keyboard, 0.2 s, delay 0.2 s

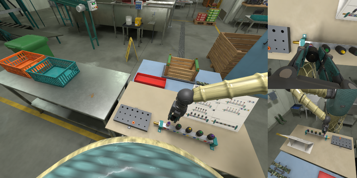R 273 655 324, -1 100 -2, 86 0 -50, 30. Base. Camera 803, 0 74 67, 100 0 0

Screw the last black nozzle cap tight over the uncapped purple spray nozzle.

> f9 q4 x10
